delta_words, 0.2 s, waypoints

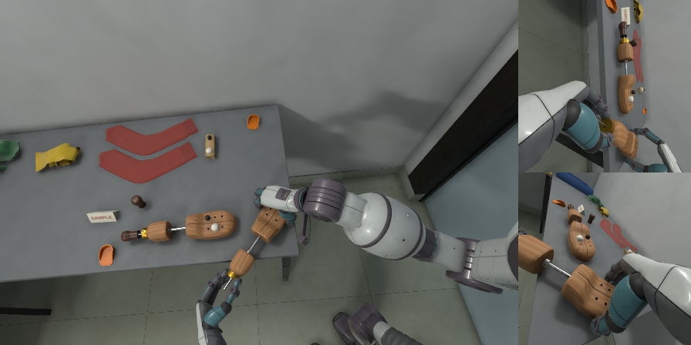R -14 785 293, -6 100 4, -83 -7 55, 77, tips 21 7 153, 30 105 155, 6 104 154. L -144 785 95, 55 -2 83, 65 -62 -44, 30, tips 21 -32 153, 34 -83 155, 9 -83 155. Base. Camera 813, -7 87 49, 100 8 0

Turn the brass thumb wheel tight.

R right 1 down 2 away 1 tipaway 0 close 15t502531497i500481498m500487497 L left 1 near 1 tipnear 6 cw 1 tipright 8 close 16t501491498i499504499m500504498 B500500500
